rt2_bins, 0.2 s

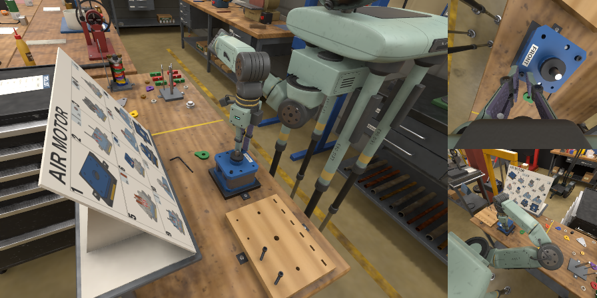R 485 48 81, 0 0 -100, 89 45 0, 14. Base. Camera 812 504 524, -39 -66 -64, -89 46 7

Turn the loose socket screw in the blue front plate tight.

0 127 129 128 128 128 212 226 128 128 128
